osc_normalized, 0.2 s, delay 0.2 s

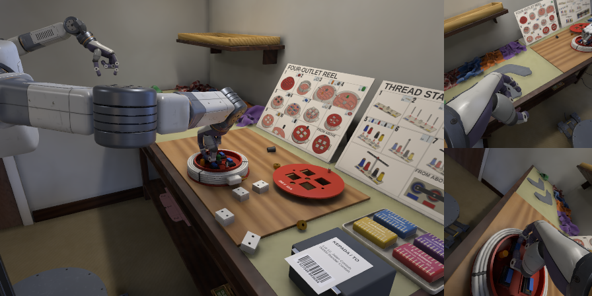R 556 -251 842, 1 4 -100, 11 99 4, 7, tips 17 31 107, 18 62 108, 7 44 64, -10 42 57, -22 41 52. L 422 360 1030, -10 -36 -93, -97 23 2, 27, tips 15 -14 124, 21 -77 125, 6 -34 76, -9 -32 67, -20 -34 61. Base. Camera 162 -966 1225, 49 78 -39, 85 -53 0

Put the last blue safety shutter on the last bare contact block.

[0.000, 0.000, 0.000, 0.000, 0.000, 0.000, 0.77, 0.002, -0.023, 0.003, -0.001, 0.020, 0.003, 0.000, 0.000, 0.000, 0.000, 0.000, 0.000, 0.000, 0.000, 0.000, 0.000, 0.000, 0.000, 0.000, 0.000, 0.000, 0.44, 0.000, 0.000, 0.000, 0.000, 0.000, 0.000, 0.000, 0.000, 0.000, 0.000, 0.000, 0.000, 0.000, 0.000, 0.000, 0.000, 0.000, 0.000]
